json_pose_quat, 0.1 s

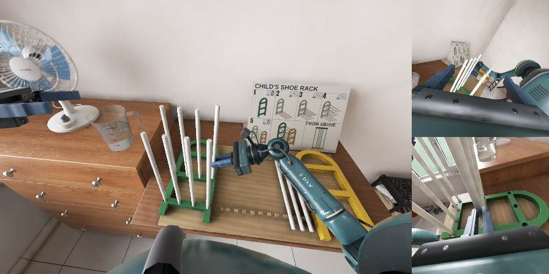R 464 -114 130, 26 87 -41, 96 -29 0, 10. L 463 224 409, 6 -100 -7, -95 -8 29, 110. Base. Camera 111 -15 582, 73 -14 -67, -19 -98 0
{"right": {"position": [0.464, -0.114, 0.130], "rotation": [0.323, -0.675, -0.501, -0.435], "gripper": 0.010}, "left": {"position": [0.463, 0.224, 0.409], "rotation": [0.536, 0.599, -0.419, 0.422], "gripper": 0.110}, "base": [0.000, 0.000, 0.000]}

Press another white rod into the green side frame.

{"right": {"position": [0.464, -0.114, 0.118], "rotation": [0.322, -0.675, -0.501, -0.435], "gripper": 0.000}, "left": {"position": [0.463, 0.224, 0.410]}}
